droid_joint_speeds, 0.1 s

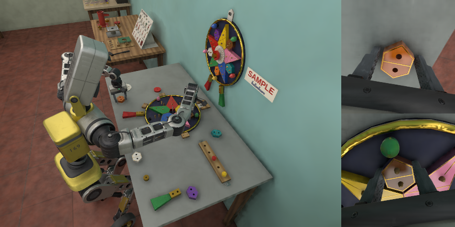R joints 85 20 -82 52 -98 92 88, 591 -176 21, 0 0 -100, -84 -54 0, 47. L joints 115 66 -123 126 92 -76 -52, 350 266 14, 0 0 -100, -95 30 0, 61. Torso joints 290. Base. Camera -96 -746 900, 48 53 -70, 74 -67 0

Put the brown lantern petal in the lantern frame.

[0.00, 0.00, 0.00, 0.00, 0.00, 0.00, 0.00, 0.48, 0.00, 0.00, 0.00, 0.00, 0.00, 0.00, 0.00, 0.64, 0.000, 0.000, 0.000, 0.00]
